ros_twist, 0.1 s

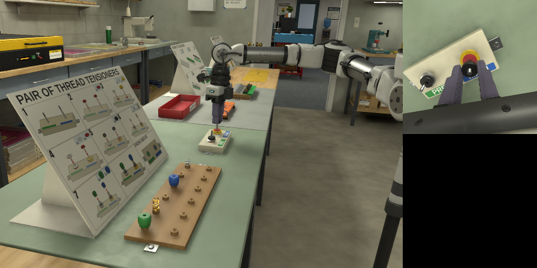R 641 -415 73, 1 0 -100, -54 -84 0, 22. Camera 781 711 399, -7 -94 -32, -100 7 3

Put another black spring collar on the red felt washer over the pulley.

twist: {linear: {x: 0.000, y: 0.001, z: -0.025}, angular: {x: 0.00, y: 0.00, z: 0.00}}
gripper: {position: 0.015}
